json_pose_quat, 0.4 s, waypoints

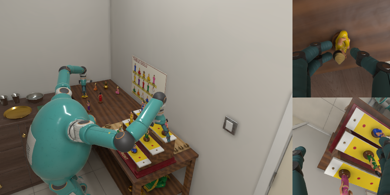R 402 -418 1139, 1 0 -100, -53 85 -1, 126, tips 0 -75 145, 12 75 146, -12 74 146. L 351 744 907, 0 0 -100, -29 -96 0, 32, tips 0 25 146, 12 -24 147, -12 -24 147. Base. Camera -233 -1259 1907, 49 75 -45, 85 -52 5
{"right": {"position": [0.402, -0.418, 1.139], "rotation": [0.006, -0.274, 0.962, -0.002], "gripper": 0.126, "thumb": [0.000, -0.075, 0.145], "index": [0.012, 0.075, 0.146], "middle": [-0.012, 0.074, 0.146]}, "left": {"position": [0.351, 0.744, 0.907], "rotation": [0.002, -0.989, 0.147, -0.001], "gripper": 0.032, "thumb": [0.000, 0.025, 0.146], "index": [0.012, -0.024, 0.147], "middle": [-0.012, -0.024, 0.147]}, "base": [0.000, 0.000, 0.000]}

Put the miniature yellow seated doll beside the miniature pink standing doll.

{"right": {"thumb": [0.000, -0.076, 0.145], "index": [0.012, 0.074, 0.146], "middle": [-0.012, 0.074, 0.147]}, "left": {"position": [0.352, 0.744, 0.907], "rotation": [0.002, -0.989, 0.147, -0.002], "gripper": 0.022, "thumb": [0.000, 0.020, 0.146], "index": [0.012, -0.019, 0.147], "middle": [-0.012, -0.019, 0.147]}}
